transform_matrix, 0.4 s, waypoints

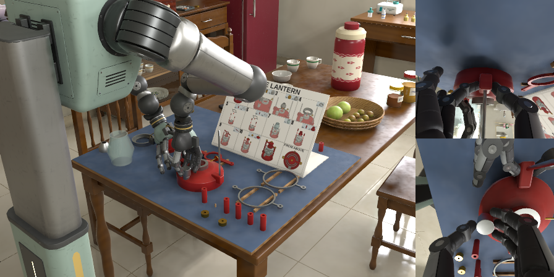R 395 6 87, 0 0 -100, 100 7 0, 29, tips 0 -24 145, 23 18 146, 0 23 147, -23 19 146. L 463 98 60, 0 -64 -77, 100 0 0, 15, tips 0 18 144, 23 -78 145, 0 -14 145, -23 -78 145. Base. Camera -554 -956 863, 67 60 -44, 66 -75 -3
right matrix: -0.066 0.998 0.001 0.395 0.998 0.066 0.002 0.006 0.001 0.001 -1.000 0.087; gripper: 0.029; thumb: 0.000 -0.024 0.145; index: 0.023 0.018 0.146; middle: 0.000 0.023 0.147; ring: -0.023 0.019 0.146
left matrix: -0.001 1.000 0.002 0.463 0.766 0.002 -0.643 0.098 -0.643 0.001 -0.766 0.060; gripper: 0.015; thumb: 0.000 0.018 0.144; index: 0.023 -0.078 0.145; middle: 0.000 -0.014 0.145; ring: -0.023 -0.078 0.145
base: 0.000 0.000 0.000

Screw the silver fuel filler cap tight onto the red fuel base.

right matrix: -0.357 0.934 0.001 0.395 0.934 0.357 0.000 0.004 0.000 0.001 -1.000 0.094; gripper: 0.043; thumb: 0.000 -0.032 0.145; index: 0.023 0.029 0.146; middle: 0.000 0.030 0.147; ring: -0.023 0.030 0.146
left matrix: 0.000 1.000 0.003 0.463 0.766 0.003 -0.643 0.098 -0.643 0.002 -0.766 0.060; gripper: 0.000; thumb: 0.000 -0.010 0.129; middle: 0.000 0.026 0.118
